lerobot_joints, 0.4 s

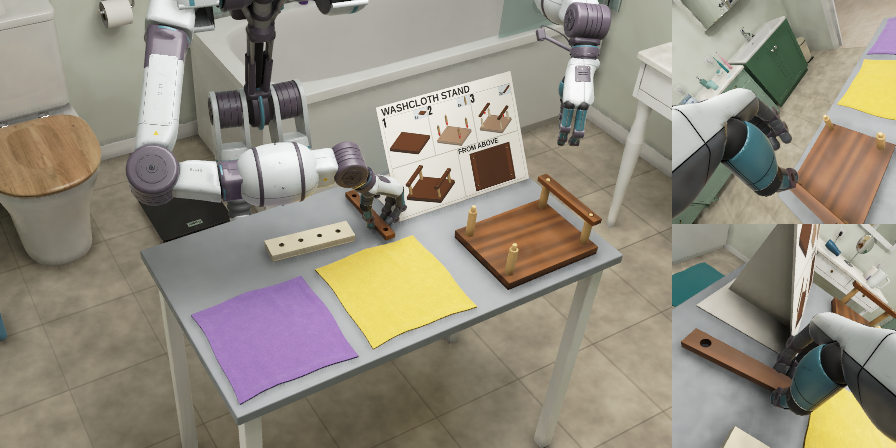R joints 68 23 -86 109 64 -55 -17, 424 184 828, -1 -1 -100, -16 99 -1, 22, tips 21 33 154, 34 75 155, 9 76 154. L joints 109 94 -93 106 97 -54 -12, 576 569 1121, 0 0 -100, -93 37 0, 40, tips 21 -28 153, 34 -88 155, 9 -88 154. Torso joints 529. Base. Camera 1981 -495 2221, -72 26 -64, 32 95 2
{"right_j1.pos": 68.1, "right_j2.pos": 22.7, "right_j3.pos": -86.4, "right_j4.pos": 109.3, "right_j5.pos": 64.2, "right_j6.pos": -55.3, "right_j7.pos": -16.7, "right_grip.pos": 19, "right_thumb_x.pos": 21.3, "right_thumb_y.pos": 32.6, "right_thumb_z.pos": 154.1, "right_index_x.pos": 34.4, "right_index_y.pos": 75.0, "right_index_z.pos": 154.9, "right_middle_x.pos": 9.0, "right_middle_y.pos": 75.9, "right_middle_z.pos": 154.4, "left_j1.pos": 109.4, "left_j2.pos": 94.1, "left_j3.pos": -93.4, "left_j4.pos": 106.4, "left_j5.pos": 97.1, "left_j6.pos": -54.2, "left_j7.pos": -11.9, "left_grip.pos": 34, "left_thumb_x.pos": 21.3, "left_thumb_y.pos": -27.7, "left_thumb_z.pos": 153.1, "left_index_x.pos": 34.0, "left_index_y.pos": -88.0, "left_index_z.pos": 154.5, "left_middle_x.pos": 8.8, "left_middle_y.pos": -88.1, "left_middle_z.pos": 154.1, "t1.pos": 529.2, "forward.pos": 0.0, "left.pos": 0.0, "turn_left.pos": 0.0}

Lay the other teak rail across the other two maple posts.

{"right_j1.pos": 73.4, "right_j2.pos": 24.2, "right_j3.pos": -82.8, "right_j4.pos": 110.5, "right_j5.pos": 71.8, "right_j6.pos": -58.4, "right_j7.pos": -18.1, "right_grip.pos": 6, "right_thumb_x.pos": 23.5, "right_thumb_y.pos": 55.3, "right_thumb_z.pos": 148.4, "right_index_x.pos": 32.7, "right_index_y.pos": 65.3, "right_index_z.pos": 151.7, "right_middle_x.pos": 8.9, "right_middle_y.pos": 68.6, "right_middle_z.pos": 151.7, "left_j1.pos": 109.3, "left_j2.pos": 94.0, "left_j3.pos": -93.6, "left_j4.pos": 106.1, "left_j5.pos": 97.2, "left_j6.pos": -54.1, "left_j7.pos": -12.1, "left_grip.pos": 33, "left_thumb_x.pos": 21.4, "left_thumb_y.pos": -27.2, "left_thumb_z.pos": 153.1, "left_index_x.pos": 34.0, "left_index_y.pos": -88.0, "left_index_z.pos": 154.6, "left_middle_x.pos": 8.8, "left_middle_y.pos": -87.6, "left_middle_z.pos": 154.1, "t1.pos": 529.8, "forward.pos": 0.1, "left.pos": 0.0, "turn_left.pos": 0.0}
